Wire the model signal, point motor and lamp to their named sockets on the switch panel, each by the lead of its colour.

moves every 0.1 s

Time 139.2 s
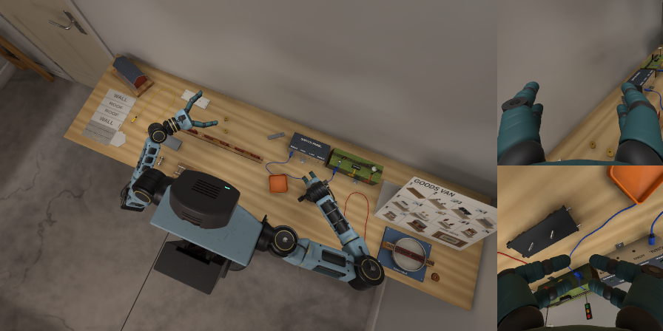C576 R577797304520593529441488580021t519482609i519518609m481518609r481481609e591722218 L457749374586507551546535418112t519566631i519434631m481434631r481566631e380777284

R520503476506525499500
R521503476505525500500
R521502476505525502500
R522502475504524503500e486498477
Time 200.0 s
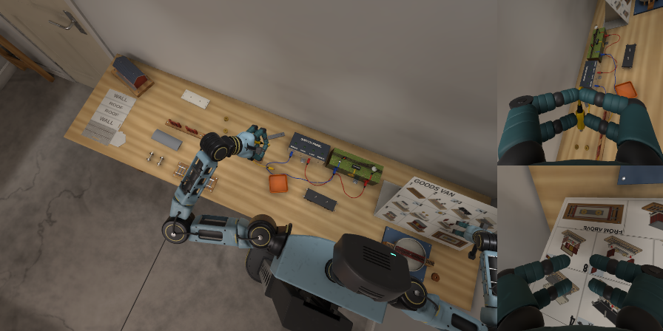C576 R731780252544588518415534541022t519481609i519519609m481519609r481482609e680718172 L516722327571566526485550414000t519505611i519493611m481489608r481512608e443726256

L534545494501520516500
L533545494501520516500
L532544494502520516500
L532544494502520516500
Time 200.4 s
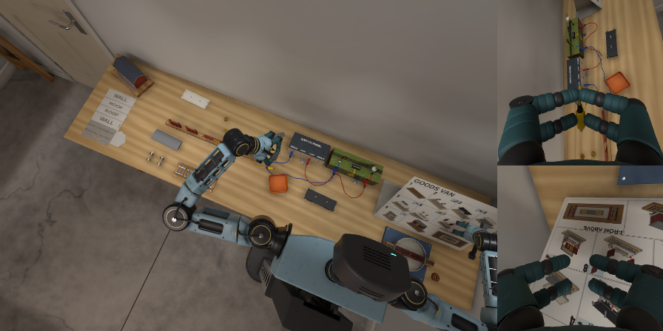C576 R731780252544588518415534541022t519481609i519519609m481519609r481482609e680718172 L527737325562578511457545422000t519505611i519493611m481489608r481512608e444722265

L532544494503520515500
L533544494503521514500
L533545494504521511500
L533546494504522509500
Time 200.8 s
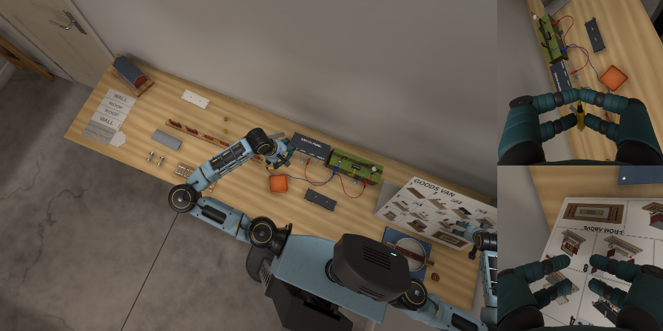C576 R731780253544588518415534541022t519481609i519519609m481519609r481482609e680718172 L538752323550586500433539436000t519505611i519493611m481489608r481512608e448719278

L534548494505523505500
L535549494506524502500
L536550495506524500500
L536550495506524499500
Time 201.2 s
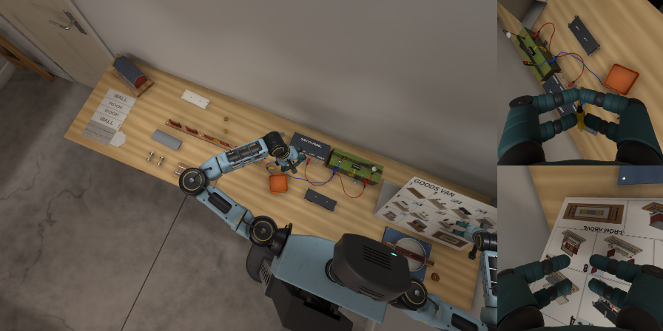C576 R731780252544588518415534541022t519481609i519519609m481519609r481482609e680718172 L550769322546588492418539459000t519505611i519493611m481489608r481512608e455720291

L536550496506524498500e529507535
L536550496507524498500e532509533
L535549497507524499500
L534548497507523501500
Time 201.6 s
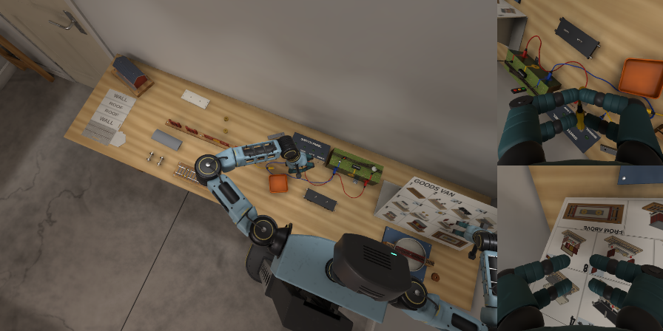C576 R731780252544588518415534541022t519481609i519519609m481519609r481482609e680718172 L562786321544589485410542487000t519505611i519493611m481489608r481512608e465723302

L531544497508521504500
L529541498508519508500
L526537499509518512500
L525534500510517515500
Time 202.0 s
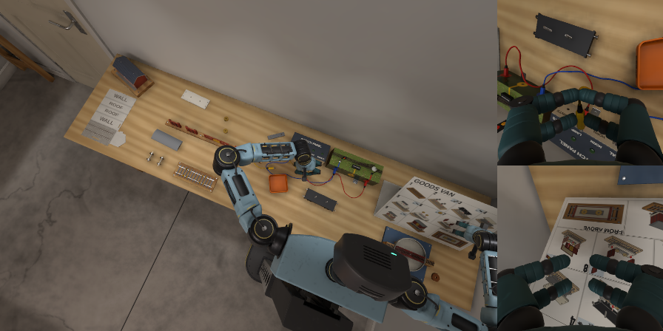C576 R731780252544588518415534541022t519481609i519519609m481519609r481482609e680718171 L571798320534593484407535508000t519505611i519493611m481489608r481512608e480728312

L524531500510516516500e559503521
L524529500510515517500e562503517
L522529502509514516500
L519529504509513515500
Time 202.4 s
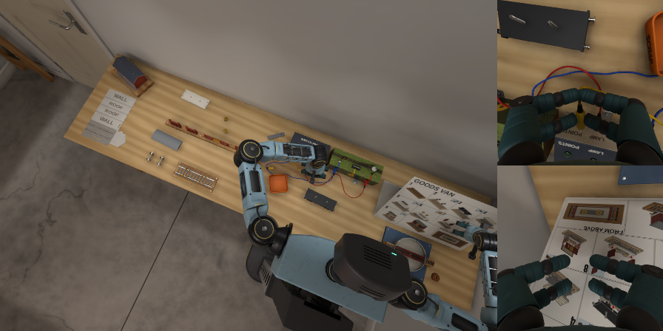C576 R731780252544588518415534541022t519481609i519519609m481519609r481482609e680719171 L580810321510599490405513530000t519505611i519493611m481489608r481512608e499730318

L514528506507510513500
L509525507506508510500
L504520506
L502514505502502503500
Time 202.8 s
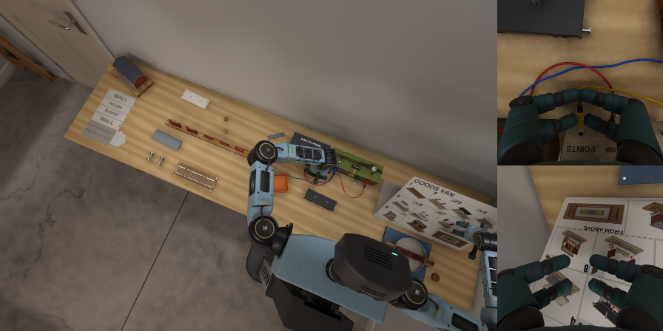C576 R731780252544588518415534541022t519481609i519519609m481519609r481482609e680719171 L583818323499600495408501538000t519505611i519493611m481489608r481512608e513733319

L500508503
hold
hold
hold
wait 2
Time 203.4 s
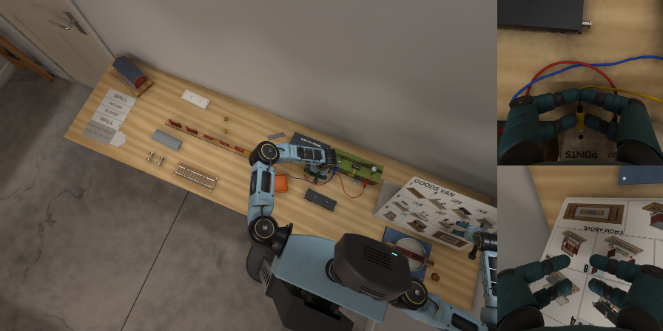C576 R731780252544588518415534541022t519481609i519519609m481519609r481482609e680719171 L583820324498600495408500538000t519505611i519493611m481489608r481512608e514734318

hold
L498499500
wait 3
L498500499
L497501498
L497502496
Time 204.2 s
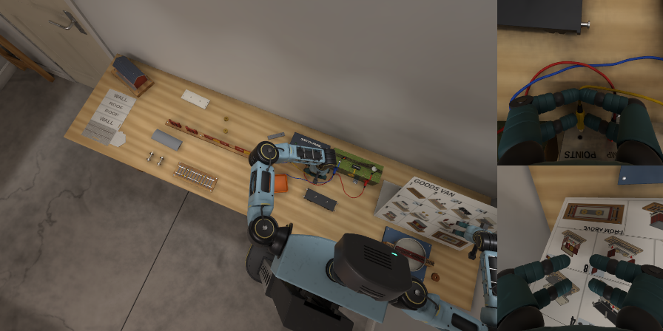C576 R731780252544588518415534541022t519481609i519519609m481519609r481482609e680719171 L583820324498600495408500538000t519505611i519493611m481489608r481512608e514734318

L496503494
L496504493
L496504493
L496504494501500499500
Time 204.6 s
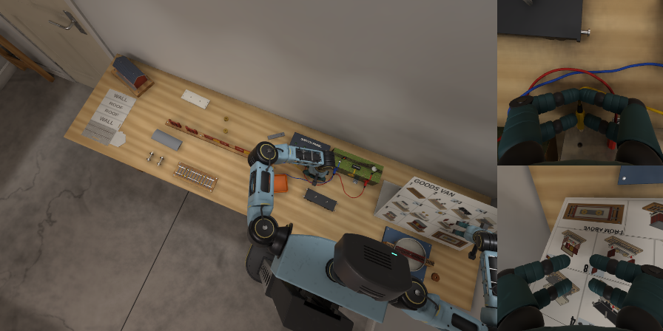C576 R731780252544588518415534541022t519481609i519519609m481519609r481482609e680719171 L582821322498600496408500538000t519505611i519493611m481489608r481512608e513735318

L496503494
L497504495
L498505496
L498506498
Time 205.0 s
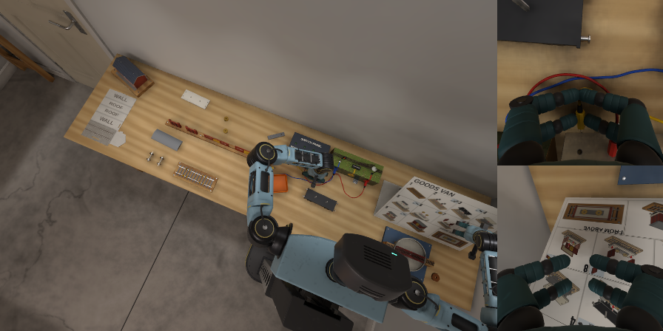C576 R731780252544588518415534541022t519481609i519519609m481519609r481482609e680719171 L581823320498600496408500538000t519505611i519493611m481489608r481512608e512735318

L499507499
L499507499
L499507499
L498507499
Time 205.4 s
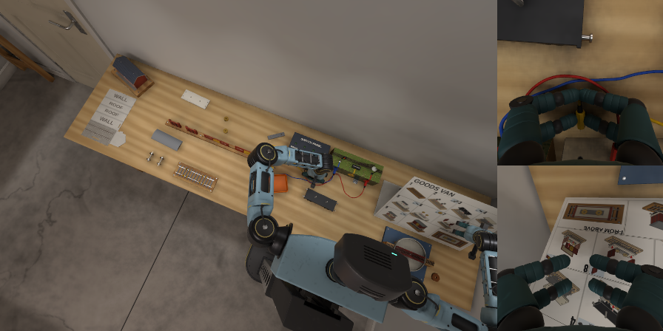C576 R731780252544588518415534541022t519481609i519519609m481519609r481482609e680719171 L581825320498600496408500538000t519505611i519493611m481489608r481512608e513737318

L498508500
L498508500
L498509500i500508494m500504497r500496498
L499499500t500494496i500509494m500505497r500495497
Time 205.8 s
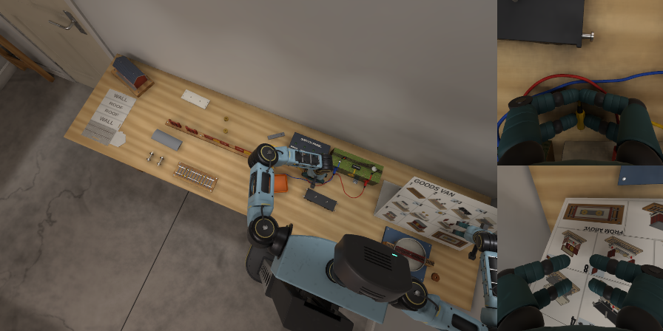C576 R731780252544588519415534541022t519481609i519519609m481519609r481482609e680718171 L581826320498600496408500538000t519504610i519493610m481489608r481512608e513737318

Li500510494
L499499500t500494496i500510494m500506496r500494497
Lt500493495i500511493
Li500511492m500507495r500493496
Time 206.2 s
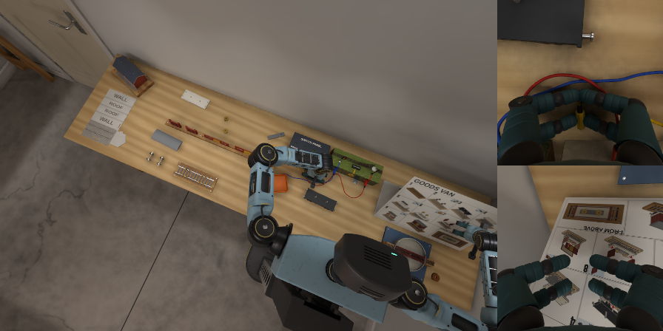C576 R731780252544588518415534541022t519481609i519519609m481519609r481482609e680719171 L581826320498600496408500538000t519504610i519493610m481489608r481512608e513737318

Li500510493m500506496r500495497
Lt500495497i500507496m500503498r500498499
hold
hold
